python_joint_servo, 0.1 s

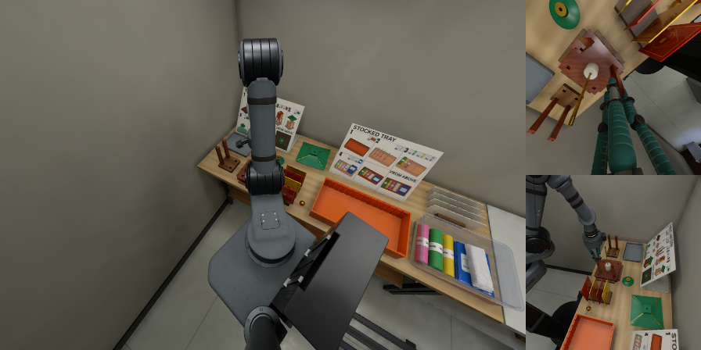R joints 41 3 19 140 -6 24 28, 353 -274 196, 0 0 -100, -98 -21 0, 21. Torso joints 860. Camera -13 116 882, 37 -42 -83, -75 -67 0
arm.servo_j([0.721, 0.048, 0.336, 2.441, -0.108, 0.419, 0.483])
arm.gripper.move(0.021)
torso.move(0.860)

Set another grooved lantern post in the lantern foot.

arm.servo_j([0.710, 0.050, 0.331, 2.469, -0.102, 0.393, 0.499])
arm.gripper.move(0.012)
